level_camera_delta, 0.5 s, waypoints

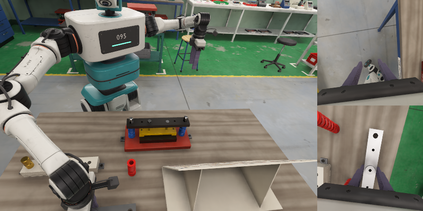R -164 625 165, 0 100 0, 13 0 -99, 45. L 247 466 944, 0 100 0, 10 0 -99, 60. Base. Camera 643, 5 66 75, 100 -7 0

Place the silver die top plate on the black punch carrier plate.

R514395522500500500489 L500500501500500500500 B500500500
